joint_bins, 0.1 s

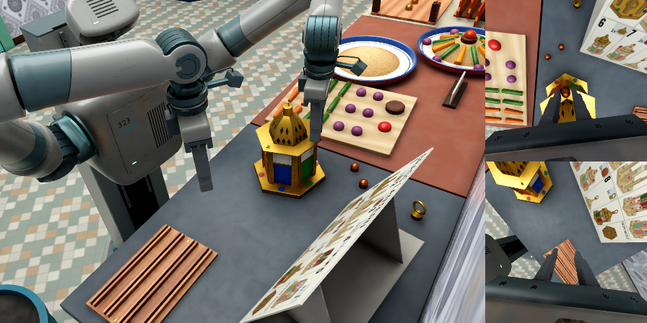R joints 145 26 -114 106 -42 83 12, 467 -96 240, 0 0 -100, 82 -58 0, 42. L joints 133 45 -112 112 -59 88 85, 508 238 153, -1 -1 -100, 41 -91 0, 27. Torso joints 488. Base. Camera 939 -449 794, -53 52 -67, 75 66 -8

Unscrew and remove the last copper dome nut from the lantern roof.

128 128 128 128 128 128 128 85 122 128 136 126 127 133 86 54 128 128 128 128
